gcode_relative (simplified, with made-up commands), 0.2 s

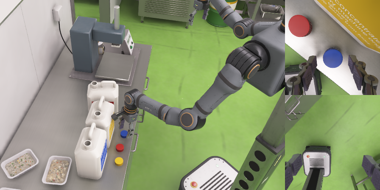R 642 -216 344, 0 0 -100, 0 -100 0, 106. L 434 470 36, 1 17 -99, 100 -9 0, 61. Camera -345 1098 1269, 53 -49 -70, -63 -77 6

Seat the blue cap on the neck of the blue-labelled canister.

T1 G91 G1 X0.0 Y0.0 Z0.0 A0.0 B0.0 C0.0 S106.0
T2 G91 G1 X-0.5 Y0.7 Z-5.6
